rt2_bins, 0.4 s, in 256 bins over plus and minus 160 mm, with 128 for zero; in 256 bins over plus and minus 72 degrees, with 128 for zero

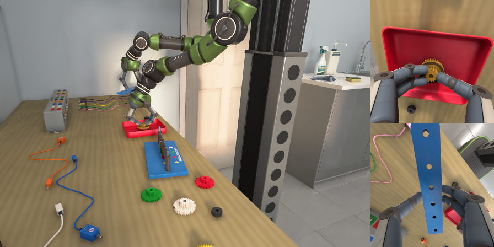R 424 -369 145, -2 1 -100, -77 64 2, 33, tips 0 -26 145, 12 25 146, -12 25 146. L 427 -135 25, -8 0 -100, 100 0 -8, 13, tips 0 15 129, 12 -15 131, -12 -15 130. Base. Camera 649 807 374, -38 -86 -33, -92 40 2

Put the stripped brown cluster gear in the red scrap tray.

0 128 128 128 128 128 128 218 128 128 128 128 128 128 128 128 128 128 128 124 128 128 128 255 128 128 128 128 128 128 128 128 128 128 128 128
